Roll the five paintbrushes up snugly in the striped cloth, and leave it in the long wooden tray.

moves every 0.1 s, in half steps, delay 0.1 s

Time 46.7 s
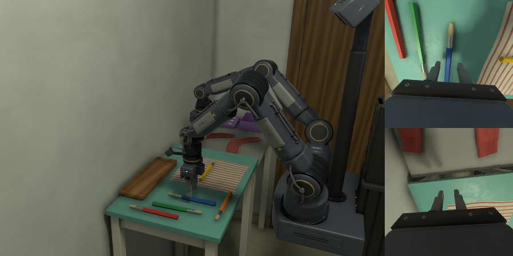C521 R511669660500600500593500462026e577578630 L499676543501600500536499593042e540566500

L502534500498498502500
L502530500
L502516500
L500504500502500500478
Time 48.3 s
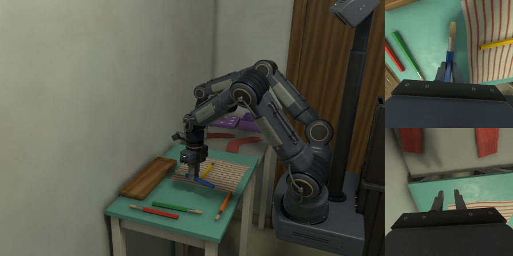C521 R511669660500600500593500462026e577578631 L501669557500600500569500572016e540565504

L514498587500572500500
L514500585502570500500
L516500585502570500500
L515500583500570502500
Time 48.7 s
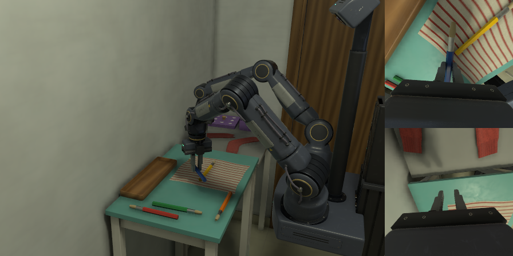C521 R511669660500600500593500462026e577578630 L504669576500600500597500526016e534572513

L513500581500570502500
L513502581502568500500
L512510575502556500500
L513522569500540500500
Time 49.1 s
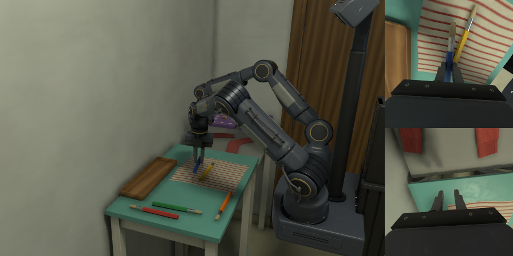C521 R511669660500600500593500462026e577578630 L507670595500600500597500475016e530579524

L509532551500520502500
L509538537
L506524519
L503508506
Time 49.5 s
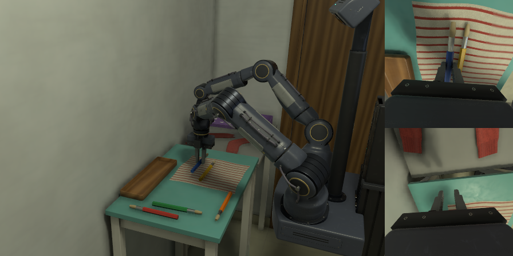C521 R511669660500600500593500462026e577578630 L509677605500600500593500462016e529587535

hold
hold
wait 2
L499498496
hold
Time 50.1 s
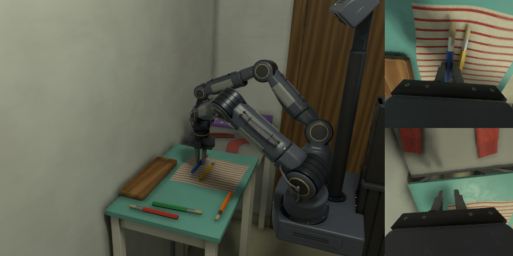C521 R511669660500600500593500462026e577578630 L508677605500600500593500463016e529588535

hold
hold
L502514498
L501528496
L503530493
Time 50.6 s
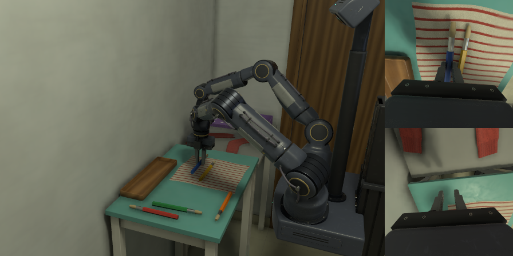C521 R511669660500600500593500462026e577578630 L508678605500600500593500463016e528588536

L505524495500500498510
L505512495500500498506
hold
L502498498
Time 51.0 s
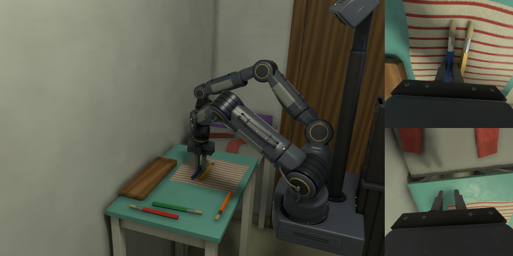C521 R511669660500600500593500462026e577578630 L509684604501600500593499463016e527590536

L502494498
L502470498
L503442493500500502520
L510430466
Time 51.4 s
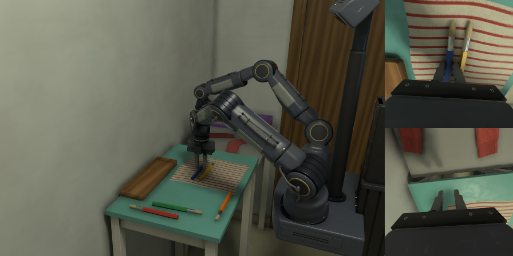C521 R511669660500600500593500462026e577578630 L509681604501600500593499463022e528589536

L518440434
L526462408
L531486391
L532498384
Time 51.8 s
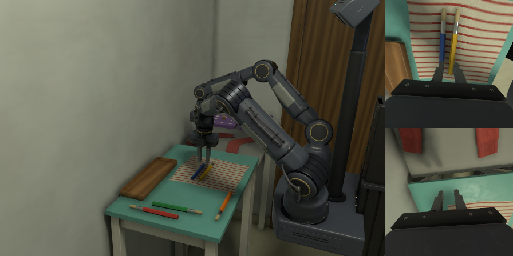C521 R511669660500600500593500462026e577578630 L512669592500600500593501463031e531577523

L532500384e518464411
L532498384500498498500e526466412
L532498384
L532500384
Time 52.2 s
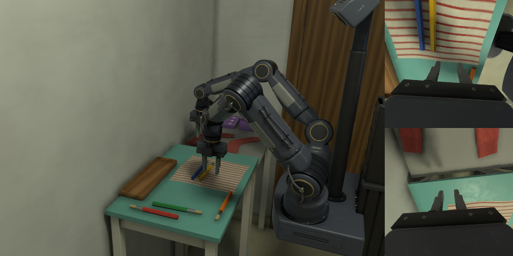C521 R511669660500600500593500462026e577578631 L519669567500600501593500463042e537568503

L532502386
L531508393
L527518405
L520530431
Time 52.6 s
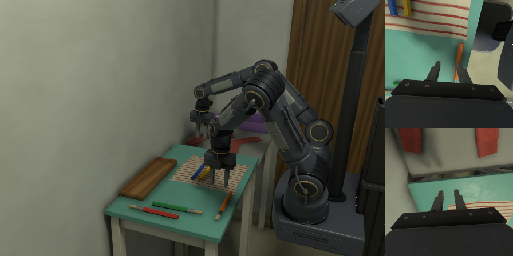C521 R511669660500600500593500462026e577578631 L525670543500600501593500463042e548561487

L514538453
L508524476
hold
hold
